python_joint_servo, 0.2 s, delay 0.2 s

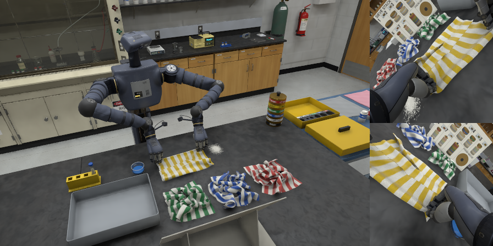R joints 97 22 -122 110 -136 63 -75, 517 -44 17, 0 1 -100, 100 4 0, 0, tips 13 37 125, 19 51 126, 4 52 126, -12 47 122, -28 49 109. L joints 62 56 -80 114 43 -58 51, 527 194 18, 0 0 -100, -96 27 0, 0, tips 14 -40 125, 19 -52 126, 5 -51 125, -13 -47 122, -28 -49 109. Torso joints 727. Base. Camera 1546 -295 899, -79 32 -52, 41 91 -5
right.servo_j([1.694, 0.381, -2.128, 1.918, -2.374, 1.105, -1.300])
right.gripper.move(0.000)
right.move_thumb(0.013, 0.037, 0.125)
right.move_index(0.019, 0.051, 0.126)
right.move_middle(0.004, 0.052, 0.126)
right.move_ring(-0.012, 0.047, 0.122)
right.move_little(-0.028, 0.049, 0.109)
left.servo_j([1.086, 0.976, -1.388, 1.986, 0.749, -1.014, 0.888])
left.gripper.move(0.000)
left.move_thumb(0.014, -0.040, 0.125)
left.move_index(0.019, -0.052, 0.126)
left.move_middle(0.005, -0.051, 0.125)
left.move_ring(-0.013, -0.047, 0.122)
left.move_little(-0.028, -0.049, 0.109)
torso.move(0.727)
base.move(0.000, 0.000, 0.000)

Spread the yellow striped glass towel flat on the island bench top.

right.servo_j([1.693, 0.381, -2.131, 1.915, -2.369, 1.103, -1.305])
right.move_thumb(0.018, 0.061, 0.115)
right.move_index(0.019, 0.037, 0.121)
right.move_middle(0.005, 0.046, 0.123)
right.move_little(-0.028, 0.050, 0.109)
left.servo_j([1.088, 0.978, -1.389, 1.981, 0.757, -1.017, 0.880])
left.move_thumb(0.018, -0.064, 0.115)
left.move_index(0.019, -0.037, 0.120)
left.move_middle(0.005, -0.045, 0.122)
